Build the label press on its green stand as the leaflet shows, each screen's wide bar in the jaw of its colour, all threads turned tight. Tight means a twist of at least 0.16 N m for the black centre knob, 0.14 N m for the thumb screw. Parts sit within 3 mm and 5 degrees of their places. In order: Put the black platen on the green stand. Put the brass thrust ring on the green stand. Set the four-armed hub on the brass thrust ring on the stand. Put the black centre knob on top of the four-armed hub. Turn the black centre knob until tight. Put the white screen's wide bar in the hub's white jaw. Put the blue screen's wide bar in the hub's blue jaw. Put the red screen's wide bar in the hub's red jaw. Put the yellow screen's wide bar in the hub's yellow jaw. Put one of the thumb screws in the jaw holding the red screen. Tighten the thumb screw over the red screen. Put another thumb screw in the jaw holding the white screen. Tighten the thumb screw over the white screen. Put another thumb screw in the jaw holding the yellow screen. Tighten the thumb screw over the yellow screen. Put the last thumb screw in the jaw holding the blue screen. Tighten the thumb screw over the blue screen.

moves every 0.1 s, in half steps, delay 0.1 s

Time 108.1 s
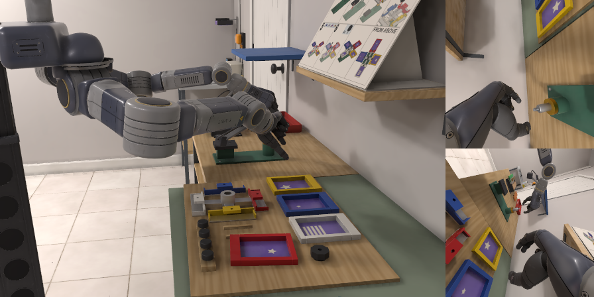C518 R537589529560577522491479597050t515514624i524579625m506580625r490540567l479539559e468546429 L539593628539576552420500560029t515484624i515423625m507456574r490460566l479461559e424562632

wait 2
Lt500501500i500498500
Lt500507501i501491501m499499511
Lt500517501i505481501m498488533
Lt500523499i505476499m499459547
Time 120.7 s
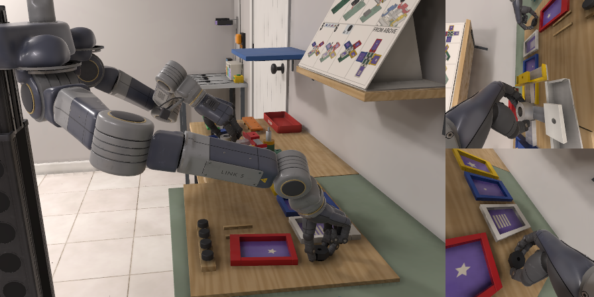C518 R549622454500600500579500562032t515522625i524569625m506569625r490540561l479540555e457550420 L502587554534583545420500560030t516478624i524432626m506435625r490457556l478458551e449578615

R496496500t501511498l500500498
R496494500t501511498m500496498r500501497l500501498 L501498506
R496492500l500501498 L504498516
R498484502i499493498m500495498l500501498 L512500533498502500500
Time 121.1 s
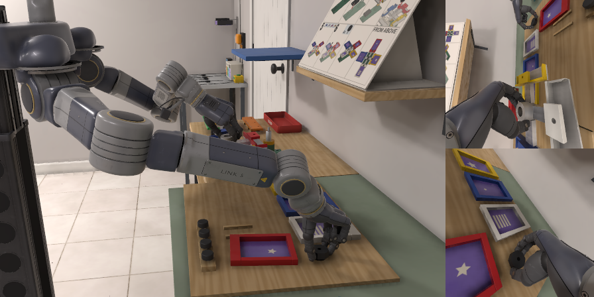C518 R548622454500600500579500562031t515523624i524569626m506569625r490541558l479541552e456549420 L502588555534583545420500560030t516478624i524432626m506435625r490457556l478458551e448578616

R498476502t501512498r500501499 L522502552
R496464500l500501499 L531504569498502502500
R496454498r499501499 L538504582498504502500
R497446494500498496500t502513497r499501499 L541504588498504500500e453502548
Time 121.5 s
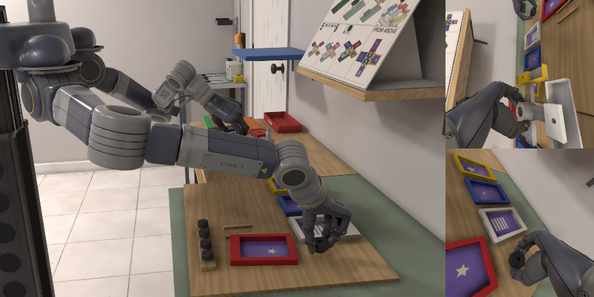C518 R548615454500600500579500562031t515523625i524569625m506569625r490542557l478542551e456546419 L509589569533584543421500562030t516478624i524432626m506435625r490457556l478458551e440580624

R499446488495496491500 L541504590498504500500
R501450478492494485500r500501499e486470488 L541504588498504502500
R502458468488490481500e480480484 L540504584498504502500
R501466460485488476500e474494481 L540504582498504500500
